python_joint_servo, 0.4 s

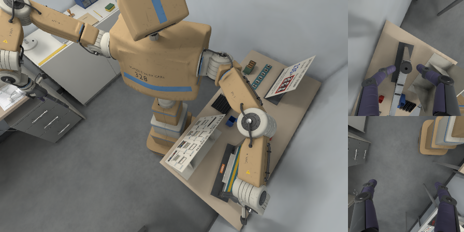R joints -16 132 7 107 -64 35 34, 317 -488 447, 0 0 -100, 0 100 0, 126, tips 0 -74 146, 0 74 147. L joints 107 34 -143 49 -63 38 -153, 477 489 319, 0 0 -100, 15 -99 0, 46, tips 0 32 145, 0 -31 146. Torso joints 650. Base. Camera 516 261 1149, -38 -17 -91, -29 96 -5
right.servo_j([-0.272, 2.311, 0.120, 1.863, -1.112, 0.605, 0.590])
right.gripper.move(0.126)
right.move_thumb(0.000, -0.074, 0.146)
right.move_index(0.000, 0.074, 0.147)
left.servo_j([1.865, 0.598, -2.493, 0.863, -1.105, 0.663, -2.676])
left.gripper.move(0.046)
left.move_thumb(0.000, 0.032, 0.145)
left.move_index(0.000, -0.031, 0.146)
torso.move(0.650)
base.move(0.000, 0.000, 0.000)

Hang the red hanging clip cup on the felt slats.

left.servo_j([1.973, 0.583, -2.533, 0.869, -1.184, 0.724, -2.705])
